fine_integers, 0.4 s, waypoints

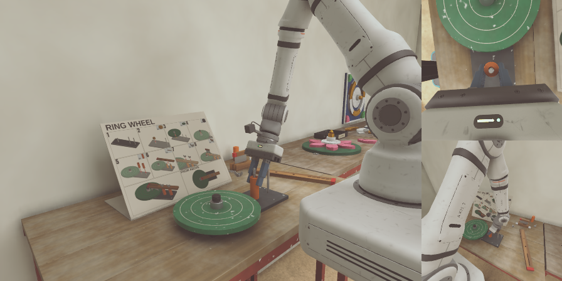R 430 42 73, -4 44 -90, 100 8 0, 26. Base. Camera -136 612 370, 80 -57 -20, -59 -81 -3
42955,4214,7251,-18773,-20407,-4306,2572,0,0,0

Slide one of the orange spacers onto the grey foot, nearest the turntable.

42974,4192,6851,-18772,-20422,-4298,45,3,0,0
